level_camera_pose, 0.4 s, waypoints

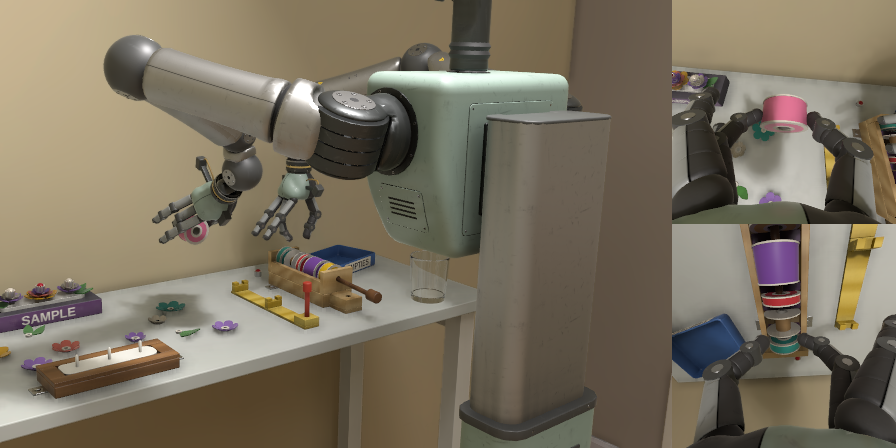R -78 451 1824, 0 100 -1, -78 0 -62, 32, tips 0 -26 145, 23 103 129, 0 24 147, -23 103 129. L -288 392 1648, -50 60 62, 78 -1 63, 49, tips 0 35 145, 23 -78 145, 0 -32 146, -23 -78 145. Base. Camera 585, 1 23 97, 100 -3 0
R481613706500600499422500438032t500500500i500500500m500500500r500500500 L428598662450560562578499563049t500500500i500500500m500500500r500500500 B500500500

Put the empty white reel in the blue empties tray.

R481627707500600500422500438032 L428598662450560562578499563035t500487498i500499500m500522494r500499500
